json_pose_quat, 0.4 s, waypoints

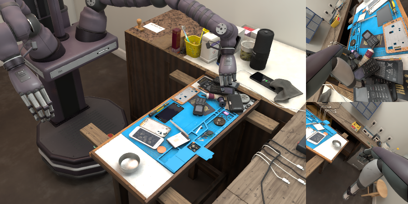R 537 -417 249, 0 0 -100, 100 0 0, 114, tips 15 -24 137, 21 109 141, 4 109 141, -13 110 136, -28 111 118. L 790 343 52, 10 11 -99, -53 85 4, 34, tips 15 -6 140, 15 -76 140, 7 -35 80, -9 -32 70, -22 -32 63. Camera 1359 -701 933, -54 54 -65, 71 70 -1
{"right": {"position": [0.537, -0.417, 0.249], "rotation": [0.000, -0.707, -0.707, 0.001], "gripper": 0.114, "thumb": [0.015, -0.024, 0.137], "index": [0.021, 0.109, 0.141], "middle": [0.004, 0.109, 0.141], "ring": [-0.013, 0.110, 0.136], "little": [-0.028, 0.111, 0.118]}, "left": {"position": [0.790, 0.343, 0.052], "rotation": [0.062, -0.275, 0.959, 0.038], "gripper": 0.034, "thumb": [0.015, -0.006, 0.140], "index": [0.015, -0.076, 0.140], "middle": [0.007, -0.035, 0.080], "ring": [-0.009, -0.032, 0.070], "little": [-0.022, -0.032, 0.063]}}

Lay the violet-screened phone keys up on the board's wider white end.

{"left": {"position": [0.789, 0.345, 0.032], "rotation": [0.062, -0.276, 0.959, 0.038], "thumb": [0.015, -0.006, 0.139], "middle": [0.007, -0.035, 0.081], "ring": [-0.009, -0.032, 0.069], "little": [-0.023, -0.032, 0.063]}}
